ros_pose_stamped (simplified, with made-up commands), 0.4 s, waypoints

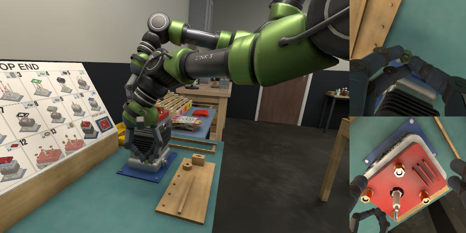R 577 -88 235, -1 -10 -99, -48 -87 9, 102, tips 0 -60 146, 12 59 147, -12 58 147. L 481 81 112, -12 -1 -99, 89 44 -11, 0, tips 0 9 144, 12 -13 148, -12 -1 143. Base. Camera 252 468 354, 35 -90 -27, -93 -37 4
right_pose: {position: {x: 0.5774, y: -0.0877, z: 0.2347}, orientation: {x: 0.967, y: -0.248, z: 0.008, w: 0.051}}
right_gripper: {position: 0.1015}
right_thumb: {thumb_x: 0.0000, thumb_y: -0.0600, thumb_z: 0.1457}
right_index: {index_x: 0.0115, index_y: 0.0589, index_z: 0.1472}
right_middle: {middle_x: -0.0115, middle_y: 0.0583, middle_z: 0.1471}
left_pose: {position: {x: 0.4805, y: 0.0808, z: 0.1124}, orientation: {x: -0.528, y: -0.847, z: 0.034, w: 0.049}}
left_gripper: {position: 0.0000}
left_thumb: {thumb_x: 0.0000, thumb_y: 0.0089, thumb_z: 0.1443}
left_index: {index_x: 0.0115, index_y: -0.0130, index_z: 0.1477}
left_middle: {middle_x: -0.0115, middle_y: -0.0010, middle_z: 0.1434}
base: {forward: 0.0000, left: 0.0000, turn_left: 0.000}

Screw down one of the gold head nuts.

right_pose: {position: {x: 0.5736, y: -0.1078, z: 0.2321}, orientation: {x: 0.975, y: -0.220, z: 0.006, w: 0.039}}
right_gripper: {position: 0.1050}
right_thumb: {thumb_x: 0.0000, thumb_y: -0.0617, thumb_z: 0.1455}
right_index: {index_x: 0.0115, index_y: 0.0608, index_z: 0.1470}
right_middle: {middle_x: -0.0115, middle_y: 0.0600, middle_z: 0.1469}
left_pose: {position: {x: 0.4987, y: 0.0297, z: 0.2291}, orientation: {x: -0.428, y: -0.902, z: 0.038, w: 0.048}}
left_thumb: {thumb_x: 0.0000, thumb_y: -0.0013, thumb_z: 0.1395}
left_index: {index_x: 0.0115, index_y: 0.0022, index_z: 0.1416}
left_middle: {middle_x: -0.0115, middle_y: 0.0014, middle_z: 0.1425}
base: {forward: 0.0005, left: -0.0001, turn_left: 0.000}
